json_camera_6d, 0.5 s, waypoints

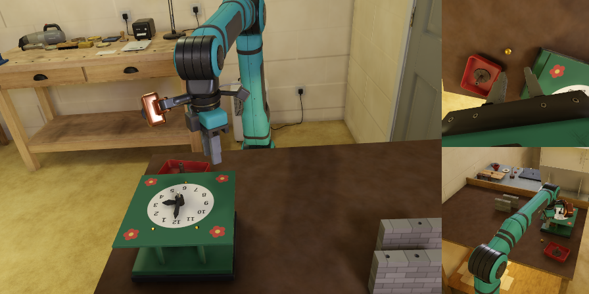R -20 16 796, 10 85 51, 44 42 -79, 34. Base. Camera 1453, -10 -85 -51
{"arm": {"position": [-0.020, 0.016, 0.796], "rotation": [0.892, -0.307, 0.333, 0.441, 0.420, -0.794], "gripper": 0.034}, "base": [0.000, 0.000, 0.000]}

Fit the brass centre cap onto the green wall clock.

{"arm": {"position": [0.000, 0.086, 0.867], "rotation": [0.993, -0.056, -0.107, -0.063, 0.516, -0.854], "gripper": 0.034}, "base": [0.000, 0.000, 0.000]}
